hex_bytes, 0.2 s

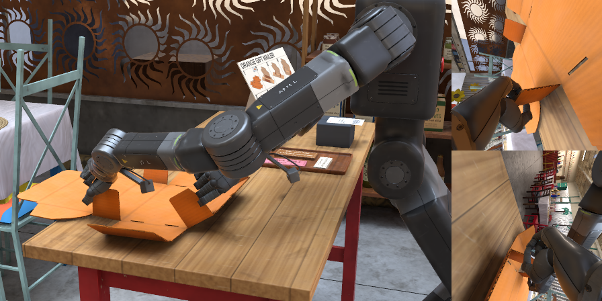R -54 497 1255, -65 71 29, -41 0 -91, 0, tips 17 41 106, 20 50 107, 7 45 63, -10 43 56, -22 42 51. L -322 536 1351, -61 79 10, -15 0 -99, 0, tips 17 -41 106, 19 -50 107, 7 -45 63, -10 -43 56, -22 -42 51. Base. Camera 574, 0 29 96, 100 0 0

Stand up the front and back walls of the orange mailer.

718817891800800800FF3800800800800800800800800800800800800800800800800800800800800800FFF80080080080480D7F8800800800800800800800800800800800800
